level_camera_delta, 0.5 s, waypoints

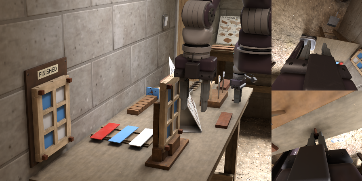R 564 684 2226, 0 100 0, 55 0 84, 15. L 149 324 1011, 1 100 1, -93 0 37, 40. Base. Camera 710, 0 27 96, 100 -1 0

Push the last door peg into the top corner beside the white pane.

R413399357499497500485 L500501499500500500500 B500500500
